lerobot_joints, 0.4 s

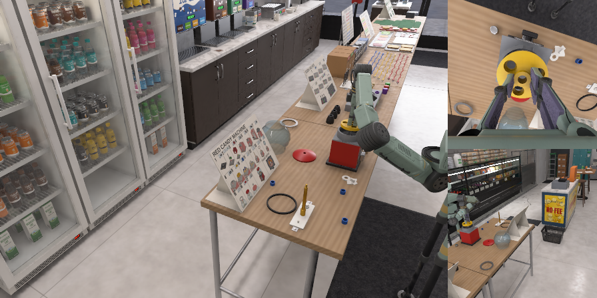R joints -38 122 61 96 53 111 92, 600 -147 244, 0 1 -100, -25 97 1, 30. Torso joints 566. Base. Camera 409 1404 998, 44 -73 -53, -87 -50 -3
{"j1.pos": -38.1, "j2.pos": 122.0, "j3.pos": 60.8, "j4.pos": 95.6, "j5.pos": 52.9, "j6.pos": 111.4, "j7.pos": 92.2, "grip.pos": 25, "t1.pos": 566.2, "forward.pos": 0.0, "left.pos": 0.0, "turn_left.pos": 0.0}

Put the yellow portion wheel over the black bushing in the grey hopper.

{"j1.pos": -37.5, "j2.pos": 120.8, "j3.pos": 60.3, "j4.pos": 96.1, "j5.pos": 53.6, "j6.pos": 111.8, "j7.pos": 91.4, "grip.pos": 17, "t1.pos": 565.4, "forward.pos": -0.2, "left.pos": 0.2, "turn_left.pos": 0.0}
